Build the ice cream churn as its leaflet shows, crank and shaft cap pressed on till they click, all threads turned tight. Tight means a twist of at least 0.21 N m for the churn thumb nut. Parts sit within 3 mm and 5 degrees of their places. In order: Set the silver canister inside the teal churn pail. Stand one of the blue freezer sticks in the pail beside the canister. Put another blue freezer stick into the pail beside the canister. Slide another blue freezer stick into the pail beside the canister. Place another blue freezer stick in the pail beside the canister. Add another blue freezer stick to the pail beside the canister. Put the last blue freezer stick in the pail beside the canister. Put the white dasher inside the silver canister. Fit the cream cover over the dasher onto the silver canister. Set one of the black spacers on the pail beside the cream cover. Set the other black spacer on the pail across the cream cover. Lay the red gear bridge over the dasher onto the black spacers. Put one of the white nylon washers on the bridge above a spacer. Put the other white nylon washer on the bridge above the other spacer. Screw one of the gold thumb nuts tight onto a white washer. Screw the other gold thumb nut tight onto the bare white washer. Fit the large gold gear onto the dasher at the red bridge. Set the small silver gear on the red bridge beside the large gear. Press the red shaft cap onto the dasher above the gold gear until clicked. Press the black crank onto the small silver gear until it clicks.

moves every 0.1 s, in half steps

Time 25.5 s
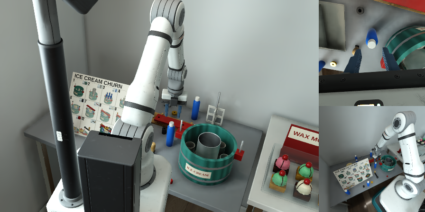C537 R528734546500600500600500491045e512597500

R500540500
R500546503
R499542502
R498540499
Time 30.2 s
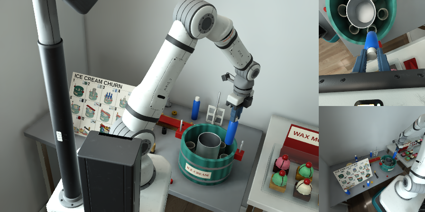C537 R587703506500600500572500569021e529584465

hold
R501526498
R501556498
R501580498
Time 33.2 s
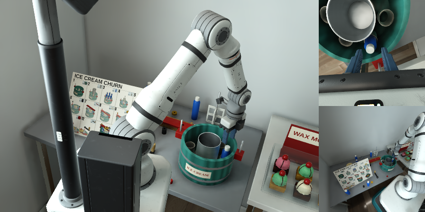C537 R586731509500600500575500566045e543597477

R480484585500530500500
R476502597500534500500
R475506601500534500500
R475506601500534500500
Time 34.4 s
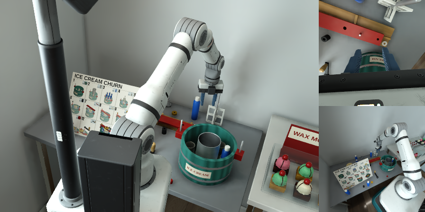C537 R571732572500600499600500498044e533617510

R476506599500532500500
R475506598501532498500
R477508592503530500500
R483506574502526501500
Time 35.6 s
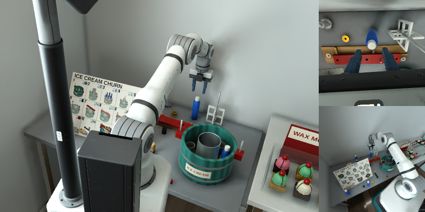C537 R564735601500600500594500466044e529639524

R500546500
R500542500
R498538499
R500534497
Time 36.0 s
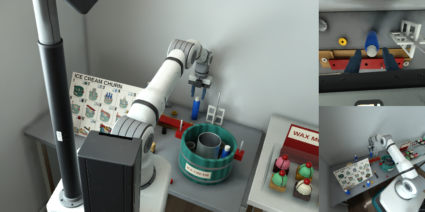C537 R564745601500600500594500466044e530644526

R501520498
hold
hold
R498500499500500500472
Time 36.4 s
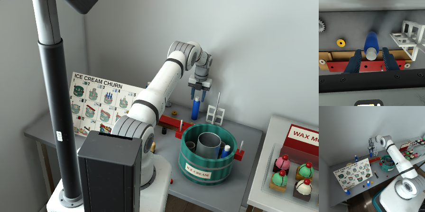C537 R564747601500600500594500466044e530646526

hold
hold
hold
hold
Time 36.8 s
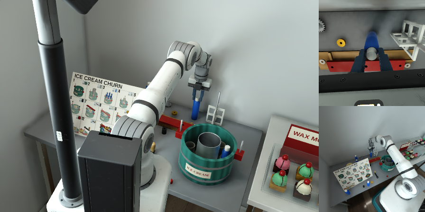C537 R564748601500600500594500466022e530646526

hold
hold
hold
R500472500
R500444500
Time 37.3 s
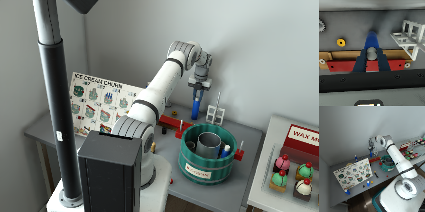C537 R564746601500600500594500466021e530645526

R501414498
R502400494
R505394484
R507400470
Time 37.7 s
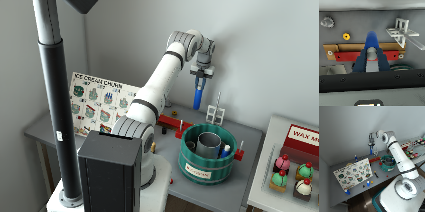C537 R564726599500600500594500466021e528632521

R513408452500502500500
R519418437500506500500
R523432422500510500500
R525448412500512500500
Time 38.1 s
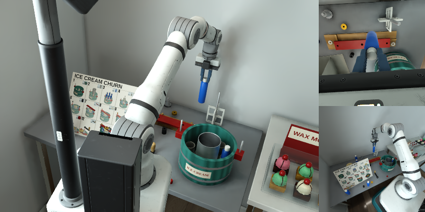C537 R568709587500600501593500462021e528614510

R526462405498512499500
R528472401498510499500
R528476401499510502500
R529478400499510502500
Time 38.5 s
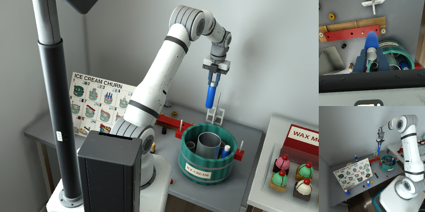C537 R574702566500600500589500455021e528601497

R529478400500510500500
R528478399498510499500
R527478400498510499500
R528480401500510500500
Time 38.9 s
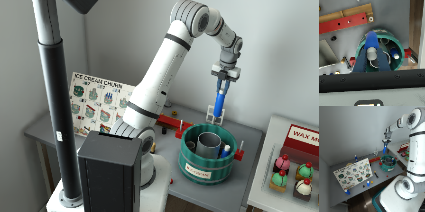C537 R580698544501600500585500448021e528592483

R529492404500510500500
R524506413499510502500
R514526444
R506538475498502499500
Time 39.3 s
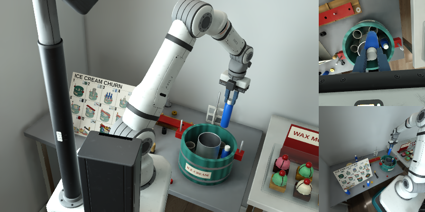C537 R585699527500600501582501443021e529588475

R502528494
R501508498
hold
hold
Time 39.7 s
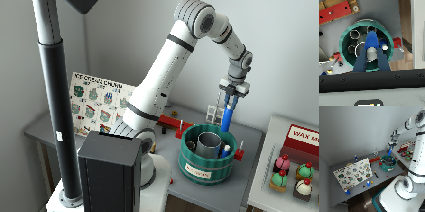C537 R585703526501600500582499443021e530589476

R499526502
R499556502
R499578502
R500584500
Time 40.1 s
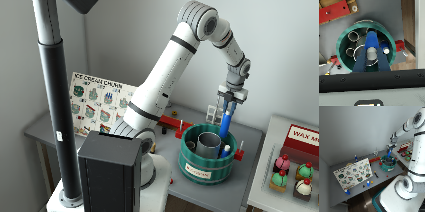C537 R585713526500600500582499443021e534593479

R498570499
R500550500
R500536500
R498536499
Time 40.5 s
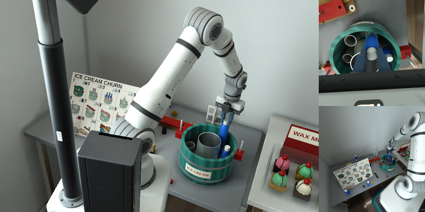C537 R585725526501600500582499443021e539598484

R498552499
R500564500
R500562500
R498552499
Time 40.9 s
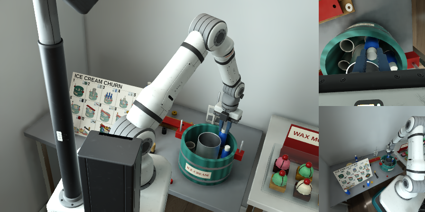C537 R585738526500600500582499443021e544605488

R500536497
R498524499
R500512500
hold
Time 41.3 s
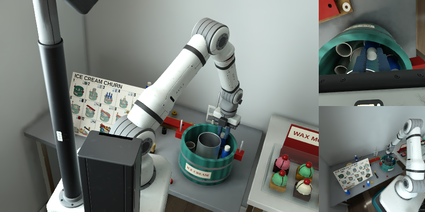C537 R585744526501600500582499443021e546609490

hold
R498500499500500500513
hold
hold
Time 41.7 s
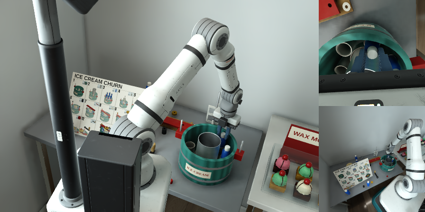C537 R585744526501600500582499443031e546609490

hold
hold
hold
R500472500
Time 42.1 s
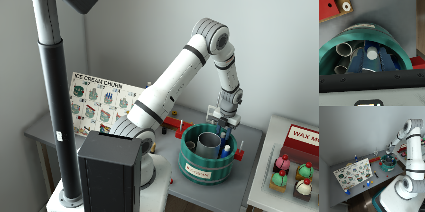C537 R585744526501600500582499443034e546609490

R498444503500500500510
R481426516
R461430533
R441456553
